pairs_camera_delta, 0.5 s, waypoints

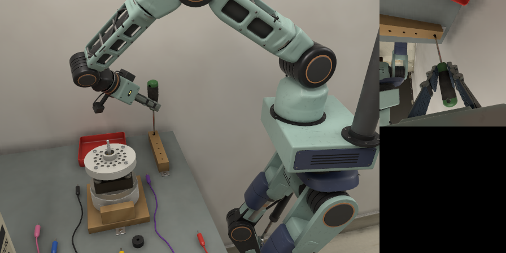R -124 -72 1085, 49 25 83, -74 -39 55, 26. Base. Camera 642, 0 -86 -51

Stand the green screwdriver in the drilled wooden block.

position x=+11 y=+26 z=+9 rotation rx=+2.9 ry=-3.6 rz=+5.9 grip=-26 | base forward=+1 left=+0 turn_left=+0.0
